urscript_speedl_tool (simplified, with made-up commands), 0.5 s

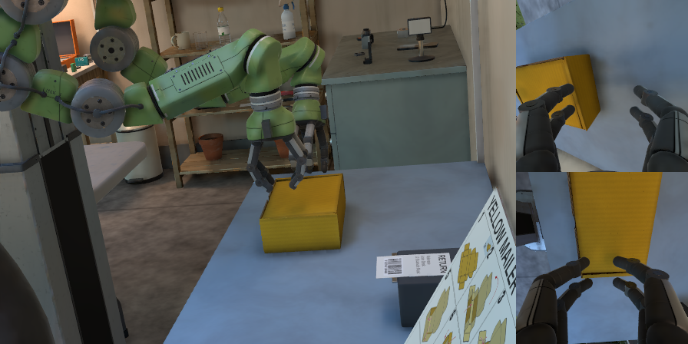R -16 460 1363, 5 100 0, 99 -5 -16, 33, tips 18 -25 146, 18 24 146, -18 24 146, -18 -23 146. L 49 514 1604, -9 91 -40, 33 40 86, 86, tips 18 53 147, 18 -49 147, -18 -51 147, -18 53 147. Base. Camera 594, -4 30 95, 99 13 0

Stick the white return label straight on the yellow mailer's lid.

right: speedl(in_tool([-0.195, 0.141, -0.045, -0.11, 0.01, 0.00]), a=5)
right: rq_move(255)
right: set_thumb([0.000, 0.019, -0.003])
right: set_index([0.000, -0.019, -0.004])
right: set_middle([0.000, -0.022, -0.004])
right: set_ring([0.000, 0.020, -0.004])
left: speedl(in_tool([-0.055, -0.046, -0.023, -0.18, 0.16, 1.06]), a=5)
left: rq_move(86)
left: set_thumb([0.000, -0.007, 0.000])
left: set_index([0.000, -0.001, 0.000])
left: set_middle([0.000, 0.002, 0.000])
left: set_ring([0.000, -0.003, 0.000])
set_base([0.000, 0.000, 0.000])
